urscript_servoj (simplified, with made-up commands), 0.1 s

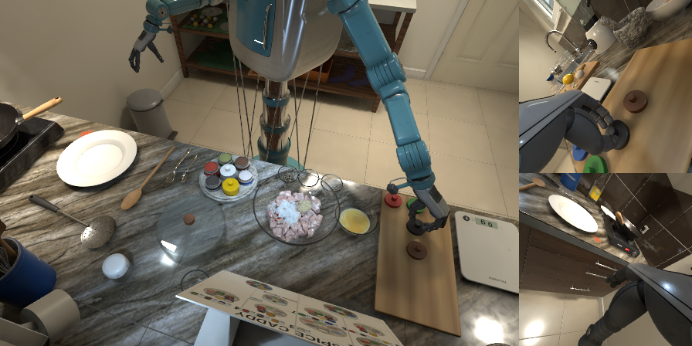R joints -13 41 7 109 35 -58 9, 382 -405 103, 0 0 -100, 100 0 0, 96, tips 15 -12 123, 21 106 124, 4 106 125. L joints -21 35 48 69 8 -61 62, 104 760 46, 0 0 -100, 22 -98 0, 22, tips 15 -28 124, 23 -65 125, 6 -65 125. Torso joints 496. Base. Camera 724 812 796, -38 -50 -78, -79 62 -1
right: servoj([-0.2326, 0.7074, 0.1136, 1.9094, 0.6165, -1.0044, 0.1604])
right: rq_move(0)
right: set_thumb([0.015, -0.012, 0.123])
right: set_index([0.021, 0.106, 0.124])
right: set_middle([0.004, 0.106, 0.125])
left: servoj([-0.3742, 0.6136, 0.8340, 1.2078, 0.1406, -1.0640, 1.0851])
left: rq_move(196)
left: set_thumb([0.015, -0.028, 0.124])
left: set_index([0.023, -0.065, 0.125])
left: set_middle([0.006, -0.065, 0.125])
set_torso([0.496])
set_base([0.000, 0.000, 0.0000])

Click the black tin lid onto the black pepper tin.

left: servoj([-0.3580, 0.6120, 0.8223, 1.1732, 0.1286, -1.0344, 1.0896])
